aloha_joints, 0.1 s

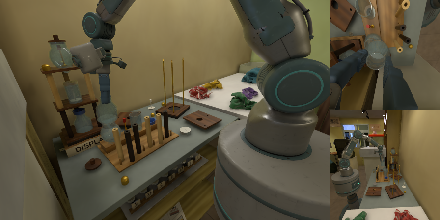R joints -52 26 98 6 50 -44, 369 462 264, -1 13 -99, -100 -3 0, 44. Torso joints 197. Base. Camera -227 411 453, 87 -27 -41, -32 -95 -6
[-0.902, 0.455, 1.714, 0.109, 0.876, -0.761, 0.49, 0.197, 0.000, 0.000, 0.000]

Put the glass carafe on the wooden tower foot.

[-0.791, 0.447, 1.686, 0.087, 0.946, -0.750, 0.36, 0.197, 0.000, 0.000, 0.000]
